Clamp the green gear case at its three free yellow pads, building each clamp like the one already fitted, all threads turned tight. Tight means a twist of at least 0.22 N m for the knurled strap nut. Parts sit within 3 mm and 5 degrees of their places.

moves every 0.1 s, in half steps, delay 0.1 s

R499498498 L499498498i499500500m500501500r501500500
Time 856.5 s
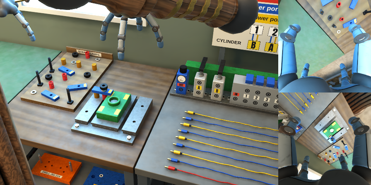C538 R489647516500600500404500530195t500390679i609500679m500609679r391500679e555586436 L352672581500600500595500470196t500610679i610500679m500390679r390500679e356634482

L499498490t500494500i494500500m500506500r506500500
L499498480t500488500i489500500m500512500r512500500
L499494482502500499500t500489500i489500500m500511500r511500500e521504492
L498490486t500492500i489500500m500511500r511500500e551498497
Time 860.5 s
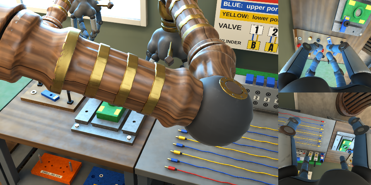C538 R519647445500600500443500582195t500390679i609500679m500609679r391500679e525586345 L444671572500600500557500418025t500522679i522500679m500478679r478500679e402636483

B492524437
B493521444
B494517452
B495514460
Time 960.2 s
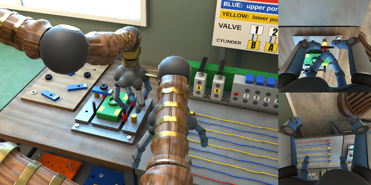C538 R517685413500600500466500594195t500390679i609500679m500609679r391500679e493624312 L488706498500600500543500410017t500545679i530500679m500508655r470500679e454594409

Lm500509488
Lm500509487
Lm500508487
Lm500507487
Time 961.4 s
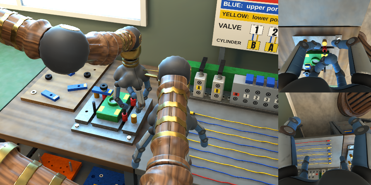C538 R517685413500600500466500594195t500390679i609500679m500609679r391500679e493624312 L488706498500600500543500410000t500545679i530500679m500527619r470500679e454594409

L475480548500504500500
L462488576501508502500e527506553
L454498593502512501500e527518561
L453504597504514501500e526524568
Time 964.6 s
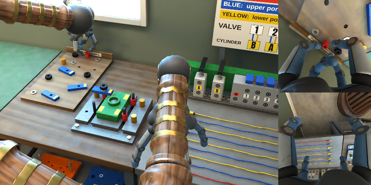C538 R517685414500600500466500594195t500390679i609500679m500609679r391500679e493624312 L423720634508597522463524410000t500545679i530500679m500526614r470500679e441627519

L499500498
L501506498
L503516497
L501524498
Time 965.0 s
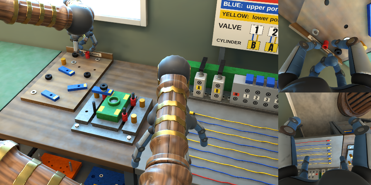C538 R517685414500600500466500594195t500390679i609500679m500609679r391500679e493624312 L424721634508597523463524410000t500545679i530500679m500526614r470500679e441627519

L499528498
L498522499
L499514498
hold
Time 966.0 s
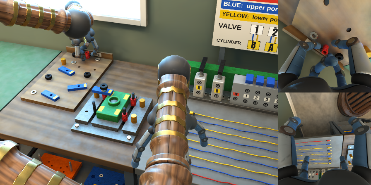C538 R517685414500600500466500594195t500390679i609500679m500609679r391500679e493624312 L424728634508597523463524410000t500545679i530500679m500526614r470500679e439631520

L499496496
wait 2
Li493500500r507500500
hold
Li493500500r507500500
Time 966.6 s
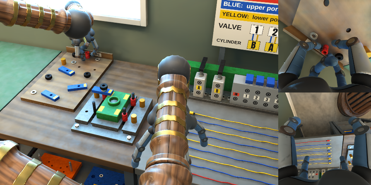C538 R517685414500600500466500594195t500390679i609500679m500609679r391500679e493624312 L424728634508597523463524410000t500545679i529500679m500526614r471500679e439631519

Li493500500r507500500
Li493500500r507500500
Li493500500r507500500
Li493501499r507500499
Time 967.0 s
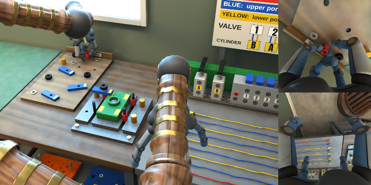C538 R517685414500600500466500594195t500390679i609500679m500609679r391500679e493624312 L424728634508597523463524410000t500545679i520500679m500526614r480500680e439631519

Li493501499r507500499
Li493501499r507500499
Li493501499r507500499
Li493501499r508500498
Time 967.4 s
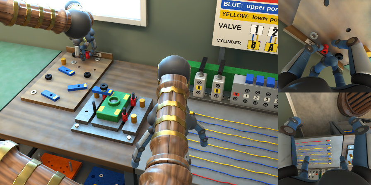C538 R517685413500600500466500594195t500390679i609500679m500609679r391500679e493624312 L424727634508597523463524410000t500545679i519500682m500526614r481500682e439631519

Li492501498r510500497
L499498498
L498486494e508490498
L501472487e514484492
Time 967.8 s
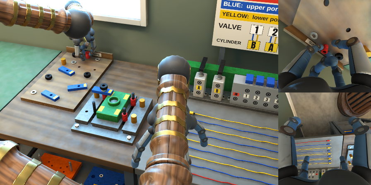C538 R517685414500600500466500594195t500390679i609500679m500609679r391500679e493624312 L424727634508597523463524410000t500545679i519500684m500526614r481500684e439631519

L505454465502504499500e531482467
L508444436500512500500
L514452412500520500500
L517468400500526500500e536504418
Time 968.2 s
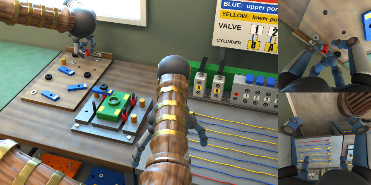C538 R517685414500600500466500594195t500390679i609500679m500609679r391500679e493624312 L426719626509597523459525412000t500545679i520501684m500526614r482500684e445627512

L516480396498532501500e529508416
L515484394498536501500e523512415
L515486394498538501500e519516414
L515488394498540501500e513518416
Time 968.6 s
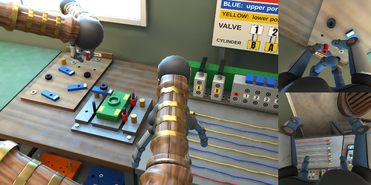C538 R517685413500600500466500594195t500390679i609500679m500609679r391500679e493624312 L430713604514597521440525424000t500545679i520501684m500526614r482500684e453629493

L515488394498542501500e507518417
L516486396498544501500e503516417
L516486396498544501500e497518418
L516486396498544501500e492518417
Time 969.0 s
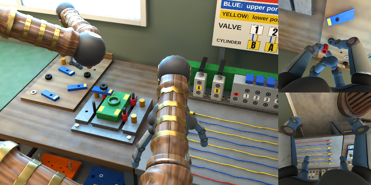C538 R517685413500600500466500594195t500390679i609500679m500609679r391500679e493624312 L434710582519597516420525446000t500545679i520501684m500526614r482500684e455633473

L516486396498544501500e491516418
L516488396498544499500e487516419
L516488396498544499500e482516418
L516486396498544501500e480512416
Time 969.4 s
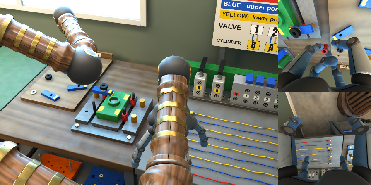C538 R517685413500600500466500594195t500390679i609500679m500609679r391500679e493624312 L438707559523597509407525474000t500545679i520501684m500526614r482500684e453636454

L516488396498540501500e477508415
L516488396498538501500e473504414
L518488396496536501500e469500415
L517488400496532501500e467498416
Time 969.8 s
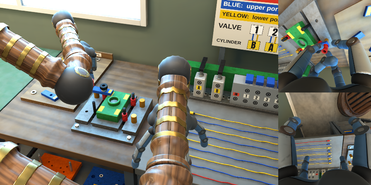C538 R517685413500600500466500594195t500390679i609500679m500609679r391500679e493624312 L442705536525597502403524503000t500545679i520501684m500526614r482500684e448638433

L514494412498526501500e469494423
L512500427498520499500
L508506452498512499500
L502510477
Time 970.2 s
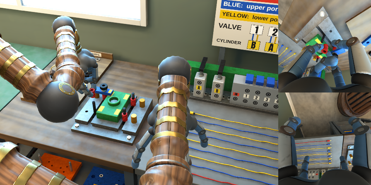C538 R517685413500600500466500594195t500390679i609500679m500609679r391500679e493624312 L446703516524597497406524522000t500545679i520501684m500526614r482500684e440638416

L500508492498502501500
hold
hold
hold
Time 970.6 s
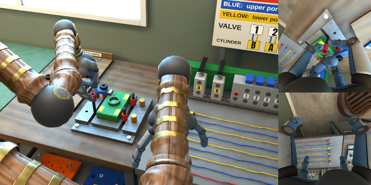C538 R517685413500600500466500594195t500390679i609500679m500609679r391500679e493624313 L447705513524597495406524524000t500545679i520501684m500526614r482500684e439638413

hold
hold
L495500503
L495502503
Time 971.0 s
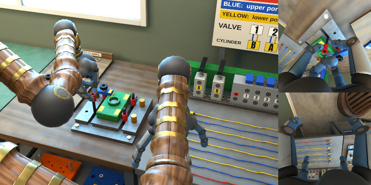C538 R517685413500600500466500594195t500390679i609500679m500609679r391500679e493624312 L447705513524597495406524524000t500545679i520501684m500526614r482500684e439638413

hold
hold
hold
L497504503
L497508503
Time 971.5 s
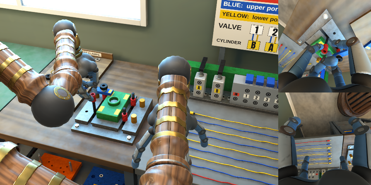C538 R517685413500600500466500594195t500390679i609500679m500609679r391500679e493624312 L447705513524597495406524524000t500545679i520501684m500526614r482500684e439638413

L497512503501500502500
L497514503
L498524501501500502500
L498534501501500504500e496506499
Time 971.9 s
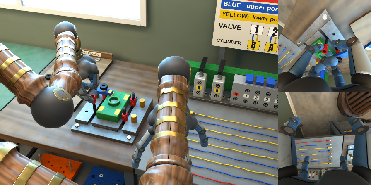C538 R517685413500600500466500594195t500390679i609500679m500609679r391500679e493624312 L446708514523597496406523524000t500545679i520501684m500526614r482500684e438639413

L498542501e494508500
L498546501e492510502
L496542501
L496532501
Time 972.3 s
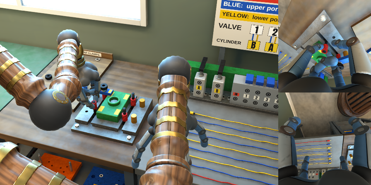C538 R517685413500600500466500594195t500390679i609500679m500609679r391500679e493624312 L447717513521598496405522525000t500545679i520501684m500526614r482500684e436641413

L498520501
L498512501
hold
hold
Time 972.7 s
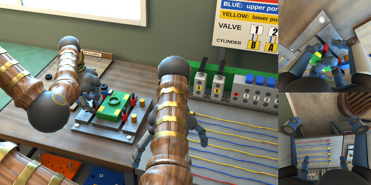C538 R517685413500600500466500594195t500390679i609500679m500609679r391500679e493624312 L446722513521598496405522525000t500545679i520501684m500526614r482500684e435643413

hold
Li507499501r493500501
hold
Li507499501r493500501
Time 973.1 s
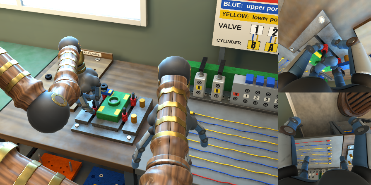C538 R517685413500600500466500594195t500390679i609500679m500609679r391500679e493624312 L447722513521598496405521525000t500545679i522501684m500526614r479500684e435643413

Li507500500r493500500
Li507500500r493500500
Li507500500r493500500
Li507500500r493500500
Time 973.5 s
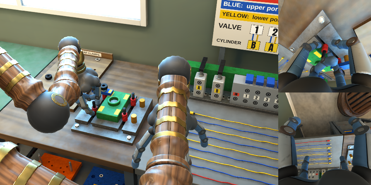C538 R517685413500600500466500594195t500390679i609500679m500609679r391500679e493624312 L447722513521598496405521525000t500545679i531500685m500526614r471500684e435643413

Lr493500500
Li502500499r496500499
Li500500498r499500498
Li499500498r502500498
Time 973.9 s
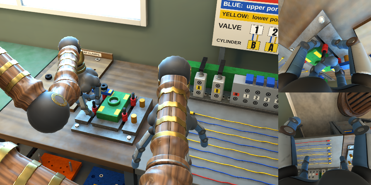C538 R517685413500600500466500594195t500390679i609500679m500609679r391500679e493624312 L447722513521598496405521525000t500545679i535500684m500526614r465500684e435643413

Li498500498r503500498
L496498501t500498500i494500496m500486533r506500496
L496486501t500492500m500445565
L497470503t500488500r503500498
L491452519498494501500t500488500
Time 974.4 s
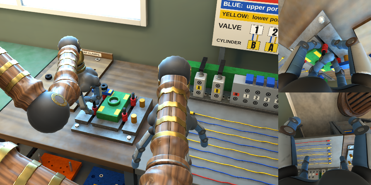C538 R517685413500600500466500594195t500390679i609500679m500609679r391500679e493624312 L446720514521598496405521525007t500542679i530500679m500516643r470500679e435643413

L487450539498486501500t500498499i495500498m500472519r505500498e532486535
L474468565499474502500t500493496i484500493m500494505r516500493e540490556
L459490586499462504500t500487493i476500487m500517491r524500487e542494574
L450504594499452504500t500486493i478500488m500521488r522500488e541494582
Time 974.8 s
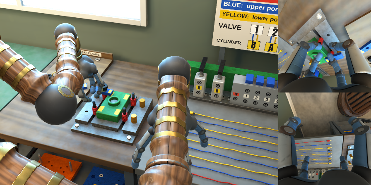C538 R517685413500600500466500594195t500390679i609500679m500609679r391500679e493624313 L443711522521598498403521514034t500532677i523500677m500478676r477500677e441640420

L450506594501446504500t500504505i514500507m500487506r486500507e539488583
L450506594500442506500t500509505i514498507m500488506r486499507e537486585
L452506593500438506500t500507505i518498508m500484507r483499508e534482588
L455508595500436506500e530478591
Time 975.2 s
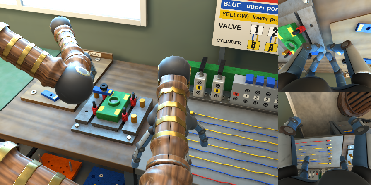C538 R517685413500600500466500594195t500390679i609500679m500609679r391500679e493624312 L432712542516599504405517475029t500527677i520500676m500479676r480500676e449638440

L455508595498434507500i505500502r495500502e526476597
L453508595498432507500e521474602
L453506595497432505500e516472606
L455506595497432503500e508472610
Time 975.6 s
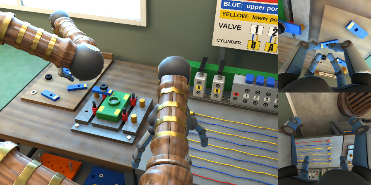C538 R517685413500600500466500594195t500390679i609500679m500609679r391500679e493624312 L422714563508599508428511432038t500529678i528500679m500471679r472500679e455633462

L455508595497432503500e501472612
L453508595495434503500e493474614
L455506595495436503500e483474616
L454506593496438501500e474476612
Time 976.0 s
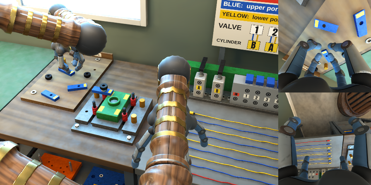C538 R517685413500600500466500594195t500390679i609500679m500609679r391500679e493624312 L412716584502600506471506405038t500529679i528500679m500471679r472500679e455627488

L454506593498442501500e465482609
L452506593498446499500e458484606
L454506591498452499500e451486602
L461506579498460499500e450492586
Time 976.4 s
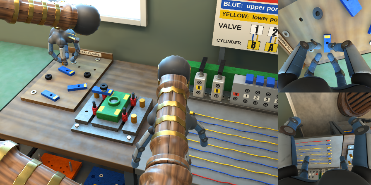C538 R517685414500600500466500594195t500390679i609500679m500609679r391500679e493624312 L402718604500600502515502401038t500529679i528500679m500471679r472500679e447622513

L469508562499470498500e455498566
L479510539500484500500e469502539
L491508519502492499500
L497504505
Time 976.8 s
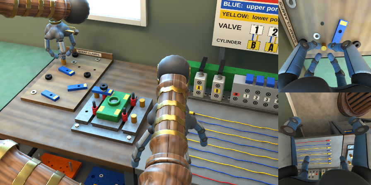C538 R517685414500600500466500594195t500390679i609500679m500609679r391500679e493624312 L394721619500600499537499407038t500529679i528500679m500471679r472500679e437621529

hold
hold
hold
hold
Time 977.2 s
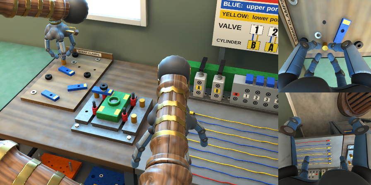C538 R517685414500600500466500594195t500390679i609500679m500609679r391500679e493624312 L394721620500600500539500408038t500529679i528500679m500471679r472500679e436621530

hold
hold
L501496496
hold
hold
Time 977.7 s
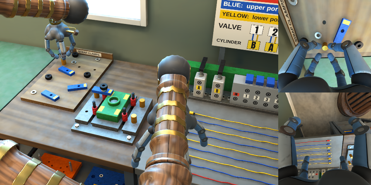C538 R517685414500600500466500594195t500390679i609500679m500609679r391500679e493624312 L394721620500600500539500408038t500529679i528500679m500471679r472500679e436621529

hold
L497506497
L497516495
L498524494
L499526496
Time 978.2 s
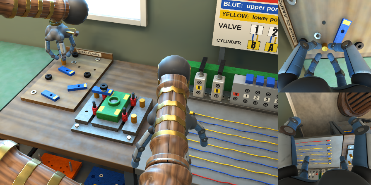C538 R517685414500600500466500594195t500390679i609500679m500609679r391500679e493624312 L394723619500600500539500408038t500529679i528500679m500471679r472500679e436622529

L497520497
L498512499
L499504498500502500500
hold
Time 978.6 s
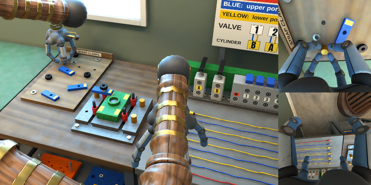C538 R517685414500600500466500594195t500390679i609500679m500609679r391500679e493624312 L394728619500600500539500408038t500529679i528500679m500471679r472500679e435625529

hold
Lt500498500i498500500m500503500r503500500
Lt500496500i496500500m500505500r505500500
Lt500496500i495500500
Lt500496500i495500500m500505500r505500500
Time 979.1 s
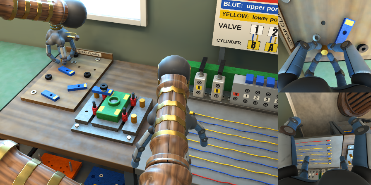C538 R517685414500600500466500594195t500390679i609500679m500609679r391500679e493624312 L394728619500600500538500408034t500527679i527500679m500473679r474500679e434625529

Lt500496500i495500500m500505500r505500500
Lt500496500i495500500m500505500r505500500
Lt500496500i495500500m500506500r506500500
Lt500496501i499500500m500506500r503500500
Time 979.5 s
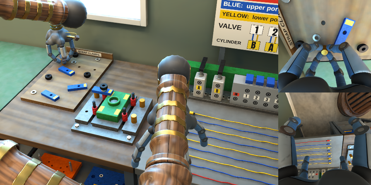C538 R517685414500600500466500594195t500390679i609500679m500609679r391500679e493624312 L394728619500600500538500408023t500522679i521500679m500479679r479500679e434625529

Lt500497498i494500497m500505497r506500497
Lt500492495i486500492m500513492r514500492
Lt500487491i478500487m500521487r521500487
Lt500486492i478500487m500521487r522499487
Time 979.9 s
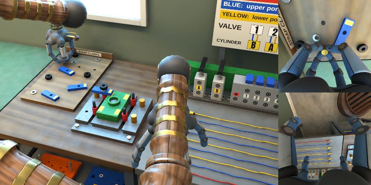C538 R517685414500600500466500594195t500390679i609500679m500609679r391500679e493624312 L394728619500600500538500407020t500520679i520500679m500481679r481501679e434625529

L499494496r521499487
L499482496
L502468491e515482494
L510450468e535472474
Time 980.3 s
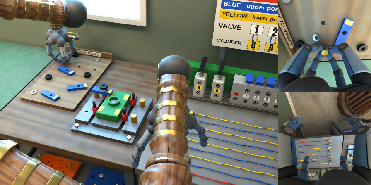C538 R517685414500600500466500594195t500390679i609500679m500609679r391500679e493624312 L394727619500600500538500408018t500519678i519500678m500482678r482501679e435625529

L521438445e551472449
L530452419502498499500e559480426
L536474403504498499500e559488412
L539490397504498499500e554496401
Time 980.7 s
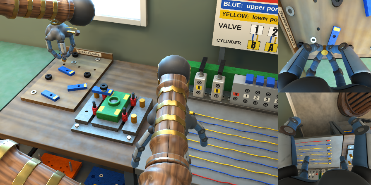C538 R517685414500600500466500594195t500390679i609500679m500609679r391500679e493624312 L399717609501600501538501408018t500519678i519500678m500482678r482501679e445619519

L539498397502498499500e547496398
L539500397502498499500e543494396
L539500397503498497500e538492393
L539500397503498497500e531490392
